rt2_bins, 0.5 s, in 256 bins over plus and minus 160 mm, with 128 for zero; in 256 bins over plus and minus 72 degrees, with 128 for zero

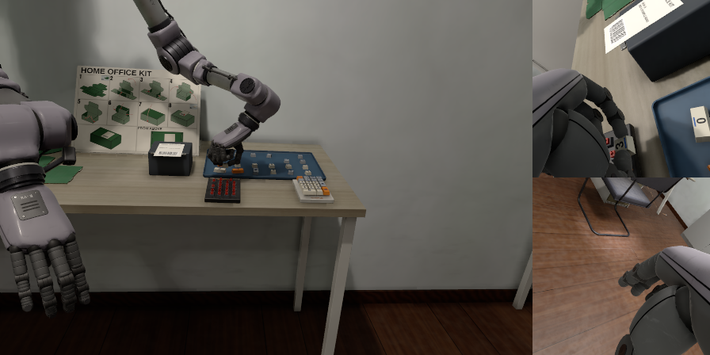R 611 -159 93, 0 0 -100, 100 0 0, 96, tips 15 -12 123, 26 105 124, 5 106 125, -16 106 122, -40 102 103. L 307 398 49, 0 0 -100, 45 89 0, 4, tips 15 -32 109, 22 -58 110, 5 -44 71, -11 -40 63, -27 -38 56. Base. Camera 1138 -298 460, -64 67 -38, 70 71 6

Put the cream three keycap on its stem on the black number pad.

0 128 128 128 128 128 128 0 128 128 128 128 128 128 128 128 128 128 128 128 128 128 128 150 99 121 128 128 124 253 128 128 128 128 128 128 128 128 128 128 128 128 128 128 128 128 128 128
